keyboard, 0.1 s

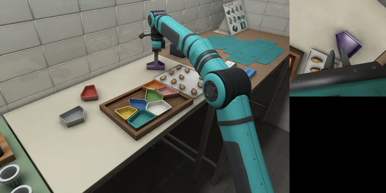R 66 477 1053, 0 100 -1, 5 1 100, 20. Camera 539, 0 57 82, 100 0 0

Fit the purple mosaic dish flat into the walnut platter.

> f8
